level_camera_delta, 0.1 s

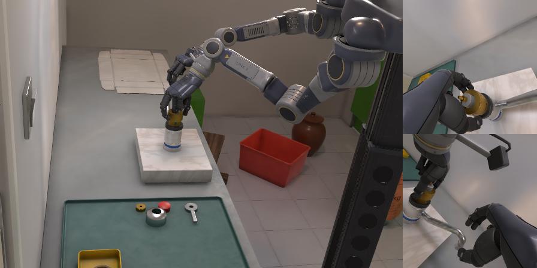R 2 676 1653, -29 94 -18, -80 -34 -49, 46, tips 15 16 124, 24 77 126, 6 78 126, -10 40 67, -22 40 59. L -2 706 1481, 1 100 1, 84 -1 55, 52, tips 14 -13 124, 24 -80 125, 6 -80 126, -10 -40 66, -21 -39 58. Base. Camera 884, 5 46 89, 99 -11 0

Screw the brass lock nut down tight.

R500500500500500500501t500500500i500500500m500500500r500501500l500500500 L498499500499451500486t501490500i500510500m500506499r500500499l500500502 B500500500
